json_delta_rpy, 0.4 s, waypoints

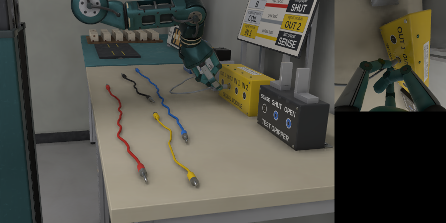R 471 34 877, 61 0 -80, 55 -72 42, 12, tips 0 -5 147, -19 -11 99, -14 8 151. Base. Camera 65 -1067 1145, 21 93 -29, 98 -22 1

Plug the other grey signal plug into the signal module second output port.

{"arm": {"position": {"x": 1.2, "y": -0.9, "z": -0.7}, "rotation": {"roll": -0.1, "pitch": 0.8, "yaw": 0.0}, "grip": 0.00, "thumb": {"thumb_x": 0.0, "thumb_y": 10.2, "thumb_z": -6.4}, "index": {"index_x": 0.2, "index_y": -0.5, "index_z": 0.5}, "middle": {"middle_x": 9.1, "middle_y": -4.9, "middle_z": -3.3}}, "base": {"forward": 0.2, "left": 0.0, "turn_left": 0.0}}
